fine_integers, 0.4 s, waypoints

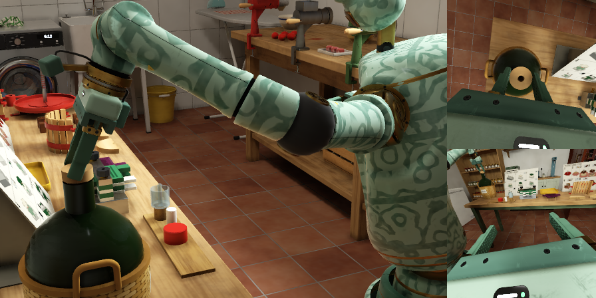R 323 -343 137, 56 83 -7, 83 -55 13, 110. L 485 682 298, 31 27 -91, 67 -74 0, 44. Base. Camera -58 1365 603, 38 -87 -32, -92 -40 -2
32296,-34348,13736,-16643,-10331,-16674,11000,48493,68163,29842,-27406,-10501,-5951,4447,0,0,0

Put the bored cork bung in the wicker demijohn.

32293,-34349,13735,-16641,-10330,-16675,11000,48474,68247,29298,-27455,-10526,-5832,3400,-8,4,0
